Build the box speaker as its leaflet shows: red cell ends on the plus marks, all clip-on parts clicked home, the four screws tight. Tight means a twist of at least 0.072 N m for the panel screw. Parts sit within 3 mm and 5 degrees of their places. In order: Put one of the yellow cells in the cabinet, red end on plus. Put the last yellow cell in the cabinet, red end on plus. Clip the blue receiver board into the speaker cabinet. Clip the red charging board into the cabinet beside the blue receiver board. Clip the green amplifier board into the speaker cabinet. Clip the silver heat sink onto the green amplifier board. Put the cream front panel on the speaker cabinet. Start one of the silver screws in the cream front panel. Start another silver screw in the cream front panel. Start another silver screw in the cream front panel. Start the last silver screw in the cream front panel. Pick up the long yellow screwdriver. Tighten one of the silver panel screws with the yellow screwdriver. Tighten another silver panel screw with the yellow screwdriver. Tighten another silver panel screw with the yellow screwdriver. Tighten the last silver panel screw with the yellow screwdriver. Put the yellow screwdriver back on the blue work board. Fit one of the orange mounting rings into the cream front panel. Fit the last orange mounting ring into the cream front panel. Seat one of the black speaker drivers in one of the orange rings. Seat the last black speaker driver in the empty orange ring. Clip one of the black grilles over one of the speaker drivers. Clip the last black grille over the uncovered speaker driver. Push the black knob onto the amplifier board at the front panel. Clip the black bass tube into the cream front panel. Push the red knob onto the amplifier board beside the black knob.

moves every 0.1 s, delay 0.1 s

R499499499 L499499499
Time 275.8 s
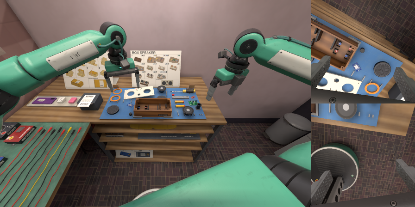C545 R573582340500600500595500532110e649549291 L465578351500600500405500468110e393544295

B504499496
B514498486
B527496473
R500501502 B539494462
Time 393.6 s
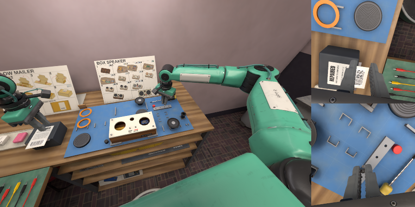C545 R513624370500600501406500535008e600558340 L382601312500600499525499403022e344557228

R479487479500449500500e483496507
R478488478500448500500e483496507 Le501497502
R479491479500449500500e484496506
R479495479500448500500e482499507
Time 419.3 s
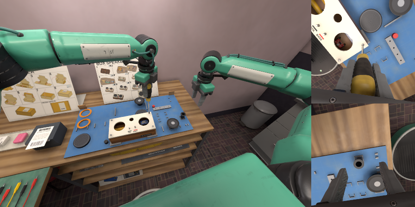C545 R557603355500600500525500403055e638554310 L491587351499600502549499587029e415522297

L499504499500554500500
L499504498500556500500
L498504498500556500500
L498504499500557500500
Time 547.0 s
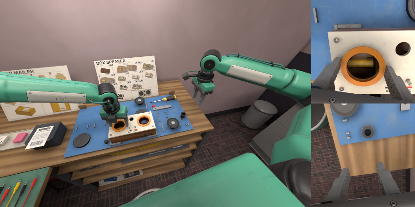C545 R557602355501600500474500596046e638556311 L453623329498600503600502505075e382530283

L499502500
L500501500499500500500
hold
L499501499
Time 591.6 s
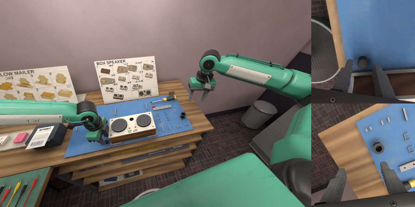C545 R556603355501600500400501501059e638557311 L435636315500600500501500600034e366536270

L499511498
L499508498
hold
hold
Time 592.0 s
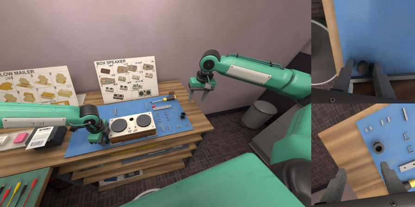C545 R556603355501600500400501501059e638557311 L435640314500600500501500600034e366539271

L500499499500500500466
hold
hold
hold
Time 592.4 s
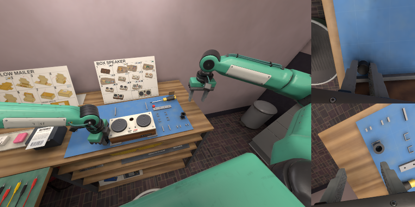C545 R556603355501600500400501501059e637557311 L435640314500600500501500600019e366539272

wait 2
L500494499
L500488499
L500478499
L501470500e499483493
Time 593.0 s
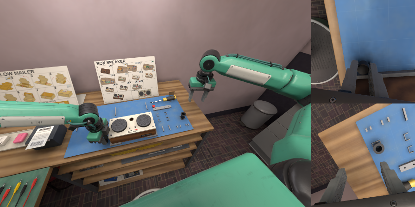C545 R556603355501600500400501501059e638557311 L435635314500600500501500600019e366537270

L503460501500501500500e501477492
L508455502500502500500e504476494
L522465506500505500500
L537480511499509500500
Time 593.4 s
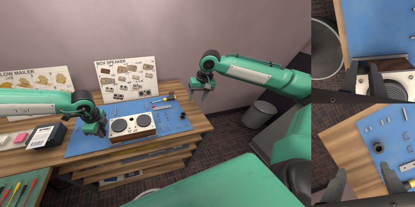C545 R556603355501600500400501501059e638557312 L438620316500600500503500600019e367529268

L547492516499512500500
L549498516500512500500
L544501513501510500500
L535501510501508500500e530502524
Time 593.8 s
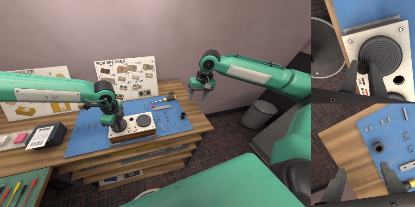C545 R556603355501600500400501501059e637557311 L457617322499600499520501598019e379527280

L523501506500506499500e520502515
L514501503
L506500501
L501499500501501500500
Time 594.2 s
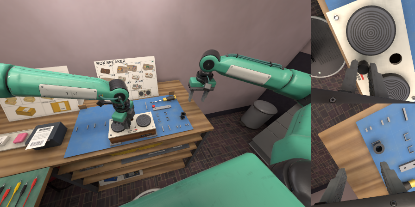C545 R556603355501600500400501501059e637557311 L466618325499600499527501596019e389528287

hold
L500500499500500500500
hold
hold
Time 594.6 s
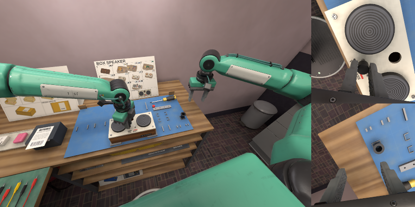C545 R556603355501600500400501501059e637557311 L467618325499600499527501596019e390528288

L499501498
L498503498
L498505499
L499505499
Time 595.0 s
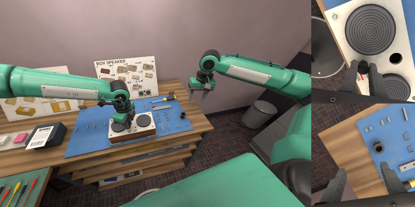C545 R556603355501600500400501501059e637557311 L466619325499600499527501596019e389529288

L500505499
L500505499
L499505499
L499505499
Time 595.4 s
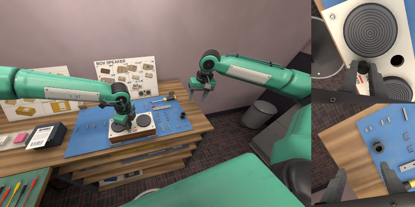C545 R556603355501600500400501501059e637557311 L466622325499600499527501596019e390530289

L499505499
L499507499
L499510499
L499510499
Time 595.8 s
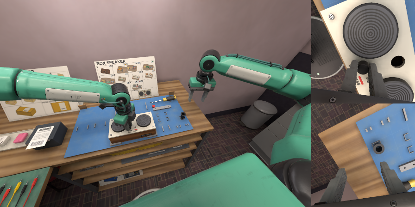C545 R556603355501600500400501501059e637557312 L466622326499600499527501596019e390531290

hold
hold
L499504499
L499499499
L499498499
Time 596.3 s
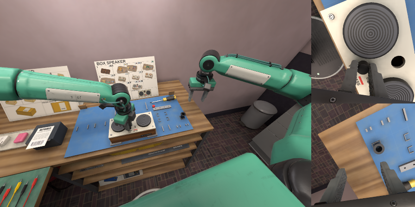C545 R556603356501600500400501501059e637557312 L466622326499600499527501596019e390531290

hold
hold
hold
hold
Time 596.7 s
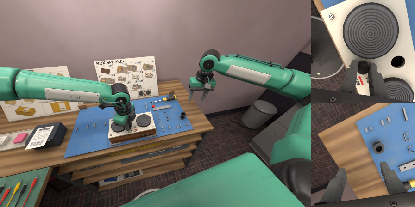C545 R556602355501600500400501501059e637557311 L466622325499600499527501596019e390530289

L499499499500500500510
L499499499500500500508
hold
hold
R499500499500501500489
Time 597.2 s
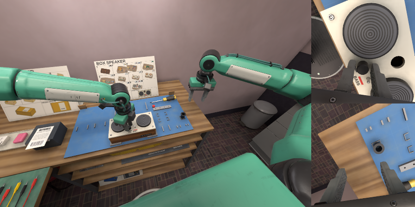C545 R556603355501600500400501501059e637557311 L466622325499600499527501596027e390530289

R498503499500505500500 L500495499
R496508499500511500500 L498488498
R491516500501521500500 L492481497
R487524501501531500500 L483477496
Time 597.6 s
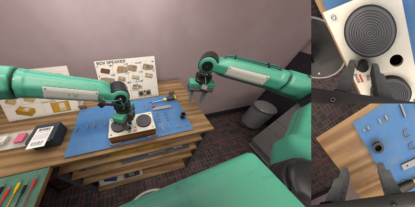C545 R554607355501600500402500519048e636558313 L465618325499600499527501596027e388528287

R484531501500539501500 L469481494
R483535501500543501500 L455487492
R484533501500541500500e488509513 L447491491
R486528501500536500500e487506513 L444492490
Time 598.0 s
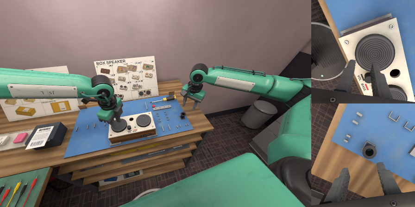C545 R548619356500600500424500565048e633561316 L451612323500600499527501596027e379526279

R490519501501526500500 L444491490e463501459
R494511500501516500500 L444491490500500500500e466503458
R497504499500508500500 L445490490e470504459
R499501499 L444492490e473506459
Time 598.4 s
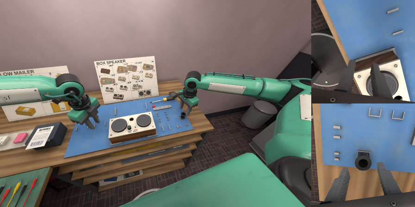C545 R545627357501600500450500587048e630563320 L427608319500600499527500596027e363527261

L444492490e475507458
L444491490e479508460
L444491490e482508461
L446491491501500500500
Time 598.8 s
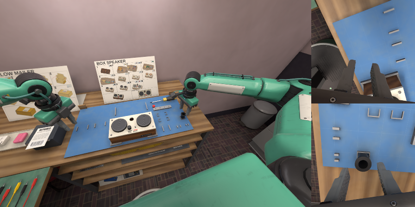C545 R545627357501600500451500587048e630563320 L403605315500600499527501596027e352530242

L454492492
L462494493
L474495496
L483496497
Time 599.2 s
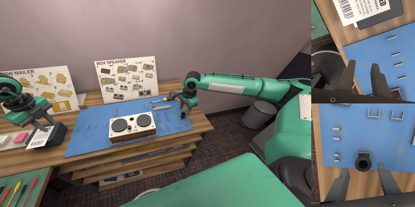C545 R545627357501600500451500587048e630563320 L384602312501600500527500596027e347535227

hold
L498499499
hold
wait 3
L502499499
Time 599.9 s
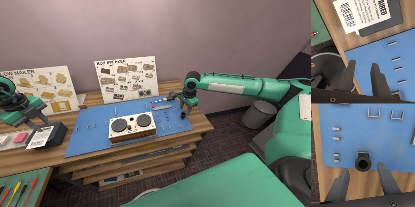C545 R545627357501600500451500587048e630563320 L381602311500600500527500596027e346535226

hold
hold
hold
R500502499
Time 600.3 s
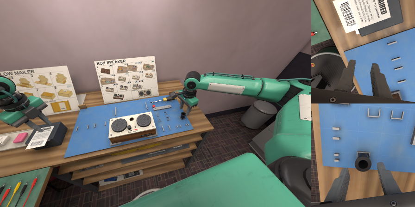C545 R545627357501600500451500587048e630563320 L382602311500600500527500596027e346535226

R501506499
R501511500
R501513500500500501500
R501512499
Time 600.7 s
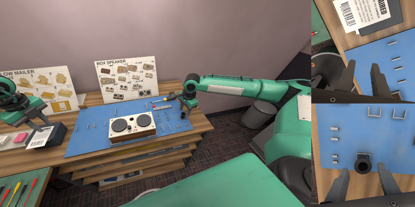C545 R545631357500600500451500587048e630564320 L382602311500600500527500596027e346535226

R502508499
R501503500
hold
hold
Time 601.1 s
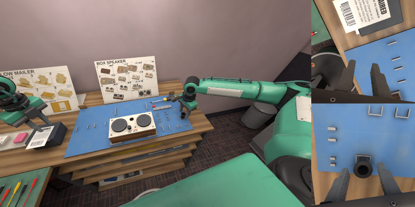C545 R545634357500600500451500587048e630565320 L382602311500600500527500596027e346535226

R500499499501500500460
R500499499501500500460
R500499499500500500465
hold
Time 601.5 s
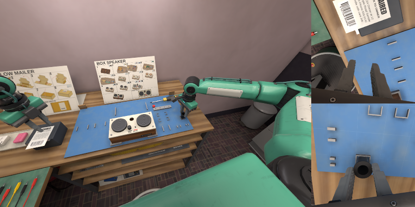C545 R545634357500600501451499587031e630565320 L382602311500600500527500596027e346535226

hold
hold
R501494499
R500487498
R498476498
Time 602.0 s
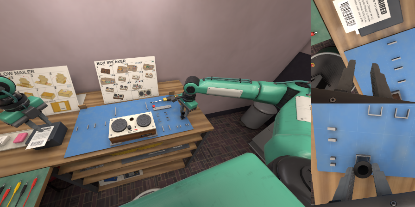C545 R545633357500600500451500587030e630565320 L382602311500600500527500596027e346535226

R492468497
R475471493
R457477490
R448482489e460494533
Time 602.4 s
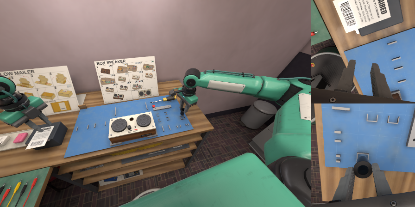C545 R538621356500600501451499587030e623562326 L382601312500600500527500596027e346535226

R445482488e456491533
R446482487
R445483487
R445486487
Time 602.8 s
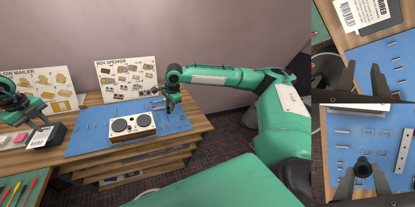C545 R518614351500600501451500587030e610559335 L382602311500600500527500596027e346535226

R445489487
R444492487e444495519
R444495488e445494515
R446496488 Le501497502
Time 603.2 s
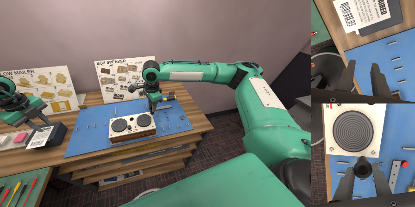C545 R494610346500600500451500587030e587557345 L382602311500600500527500596027e346535226

R449497488
R459502490
R470510492
R485512496
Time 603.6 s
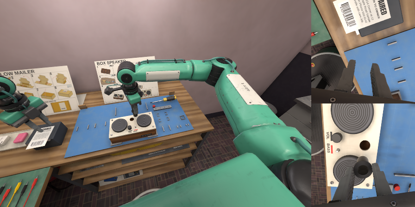C545 R472610341500600501451500587030e565556349 L382602311500600500527500596027e347534226

R496512498
R501507500
hold
hold
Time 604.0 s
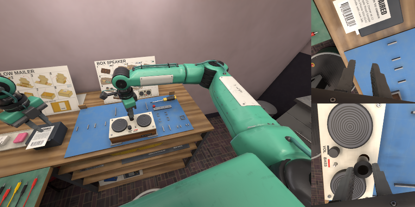C545 R468614340500600501451499587030e561559349 L382602311500600500527500596027e347534226

hold
hold
hold
R503499500
hold
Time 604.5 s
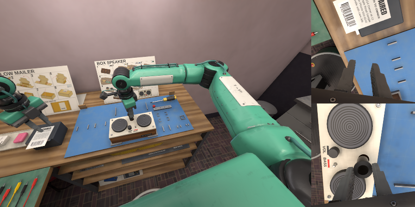C545 R468614340500600501451499587030e561559349 L382602311500600500527500596027e347534226

hold
hold
R501500499
R501503500
R501505500500500501500
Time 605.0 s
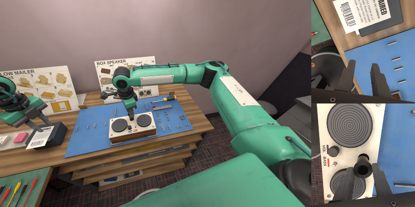C545 R468615340500600501451499587030e561559349 L382602311500600500527500596027e347534226

R500505500
R501505500
R501505500
R501505499
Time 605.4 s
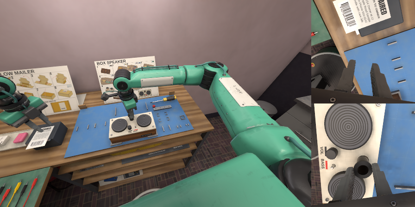C545 R468617341499600500451499587030e561561349 L382602311500600500527500596027e347534226

R501504499
R502505499
R502505499
R501505499
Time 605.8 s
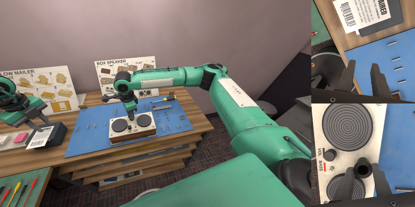C545 R468620341499600501451499587030e561562349 L382602311500600500527500596027e347534226

R501505499
R501505500
R501505500
R501505500
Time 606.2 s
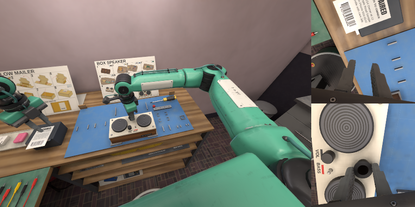C545 R468622341499600500451499587030e561563349 L382602311500600500527500596027e347534226

R501505499
R501505499
R501505499
R501504500
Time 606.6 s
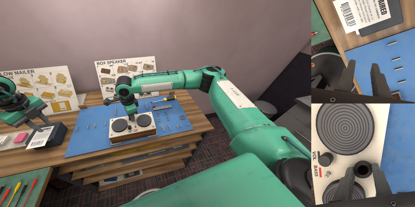C545 R468625341499600501451499587030e561565349 L382602311500600500527500596027e347534226

R501505500
R502507499
R502509499
hold
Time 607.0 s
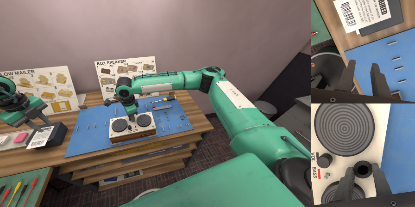C545 R468625341499600501451498587030e561565349 L382602312500600500527500596027e347534226

R501509500
hold
hold
R502503500
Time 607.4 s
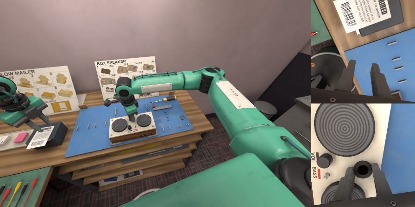C545 R468626341499600501451499587030e561566349 L382602312500600500527500596027e346534227

R502498499
hold
R501497499
hold
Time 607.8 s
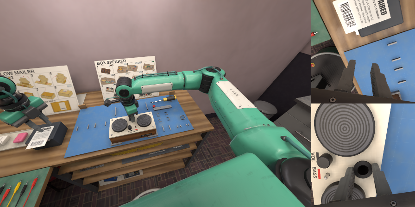C545 R468625340499600500451499587030e561565348 L382602311500600500527500596027e347534226

hold
R501498499
R501499500501500500513
hold
hold
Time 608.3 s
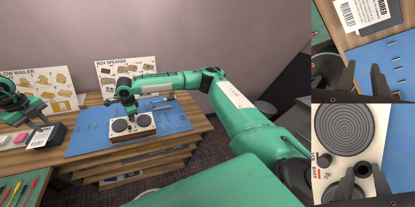C545 R468625341499600501451499587043e561565349 L382602311500600500527500596027e347534226

hold
R502499499
R502494499
R502488500500499501500
R507482507500493500500
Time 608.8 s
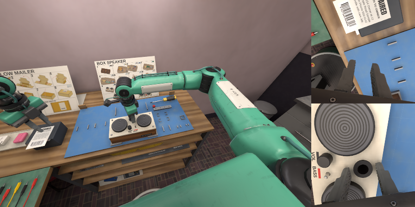C545 R468625341499600501451499587043e561565349 L382602311500600500527500596027e347534226

R514480516500484500491
R523489529500473500500e523491499
R532501540500463499500
R536508546500458499500
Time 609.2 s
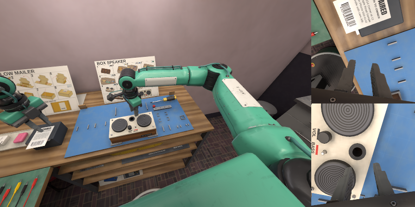C545 R475619350499600501427499569034e571561348 L382602311500600500527500596027e347534226

R536512546500457500500
R534519544500458500500
R532526541501461500500e518510496
R527526535501467500500e512508497
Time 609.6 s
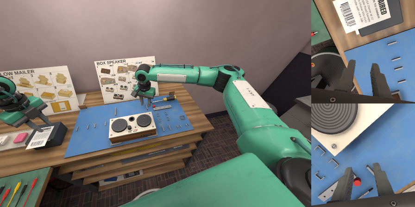C545 R488624367499600500402499521034e579564347 L382602311500600500527500596027e347534226

R522522529501473500500
R515516519501481500500
R510509511501488500500
R505504505501494500500
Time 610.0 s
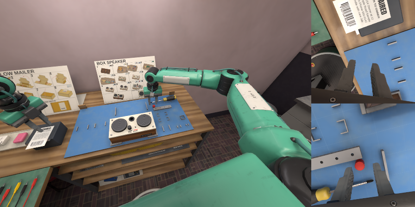C545 R497634381499600500402500478034e584567345 L382602311500600500527500596027e347534226

hold
R501499499500500500500
hold
R501499499
R500502499
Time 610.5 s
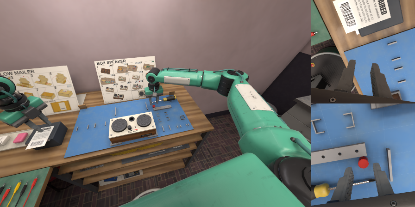C545 R498635382500600500403500475034e584567345 L382602311500600500527500596027e347534226

R500506499
R500510500
R501513500500500499500
R501512500
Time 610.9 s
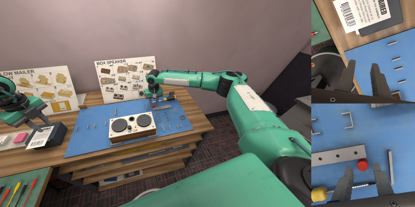C545 R498638382500600500403500475034e583569345 L382602311500600500527500596027e347534226

R500508499
R500503499
hold
R501499499500500500466
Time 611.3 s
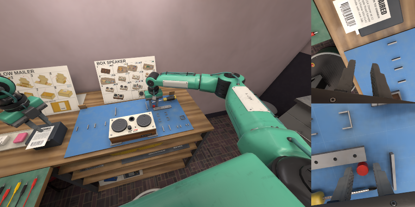C545 R498641382501600500403501475034e582571345 L382602311500600500527500596027e347534226

hold
hold
hold
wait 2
R501493499
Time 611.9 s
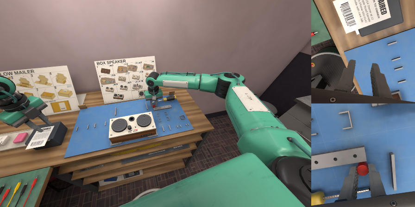C545 R498641382501600500403501475019e582571345 L382602311500600500527500596027e347534226

R500486499500501500500
R498477494500503500500
R496470486500507500500e501484501
R490466474500514500500
